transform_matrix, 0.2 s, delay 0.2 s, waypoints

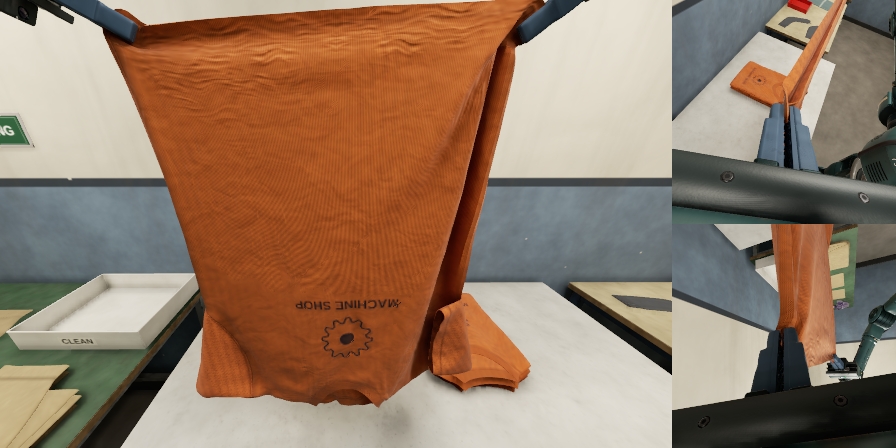R 441 -221 1581, 26 74 -62, -96 23 -14, 3. L 441 239 1580, 24 -85 -47, -96 -27 0, 3. Base. Head 0 22. Camera 122 0 1469, 93 0 -37, 0 -100 0
right matrix: -0.041 -0.964 0.262 0.441 -0.636 0.227 0.738 -0.221 -0.771 -0.137 -0.622 1.581; gripper: 0.003
left matrix: 0.127 -0.963 0.239 0.441 -0.457 -0.270 -0.847 0.239 0.880 -0.002 -0.474 1.580; gripper: 0.003
base: 0.000 0.000 0.000
head: -0.001 0.384

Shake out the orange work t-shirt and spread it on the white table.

right matrix: -0.039 -0.963 0.267 0.446 -0.637 0.230 0.736 -0.221 -0.770 -0.141 -0.622 1.586; gripper: 0.000
left matrix: 0.128 -0.962 0.240 0.446 -0.458 -0.272 -0.846 0.240 0.880 -0.002 -0.476 1.584; gripper: 0.005
base: 0.000 0.001 0.001
head: -0.001 0.386
